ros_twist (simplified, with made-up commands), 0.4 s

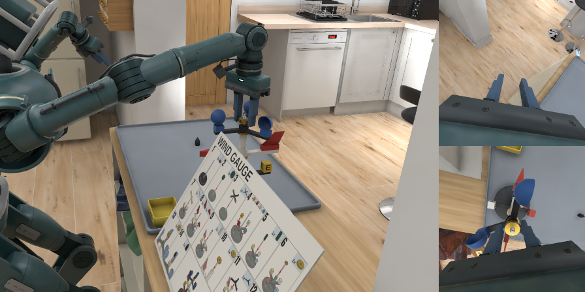R 602 -272 1059, -1 0 -100, -43 90 1, 37. L 311 448 1048, 55 38 -74, 57 -82 0, 35. Base. Camera 193 -1227 1450, 31 86 -41, 95 -32 4

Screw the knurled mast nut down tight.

right_twist: {linear: {x: 0.000, y: 0.001, z: -0.001}, angular: {x: 0.00, y: 0.00, z: 1.69}}
right_gripper: {position: 0.037}
left_twist: {linear: {x: 0.000, y: 0.000, z: 0.000}, angular: {x: 0.00, y: 0.00, z: 0.00}}
left_gripper: {position: 0.035}
cmd_vel: {linear: {x: 0.000, y: 0.000}, angular: {z: 0.000}}
